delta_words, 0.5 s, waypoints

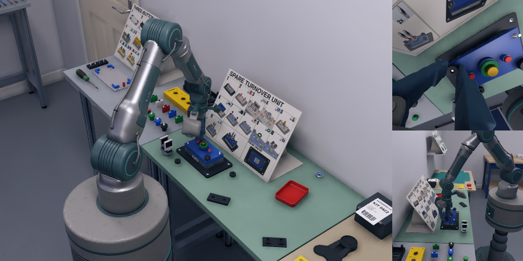R -16 1292 1761, -1 100 0, -20 0 -98, 22. Base. Camera 2218, -1 58 81, 100 2 0

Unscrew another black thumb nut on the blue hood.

R right 8 ccw 43 close 22 B500500500
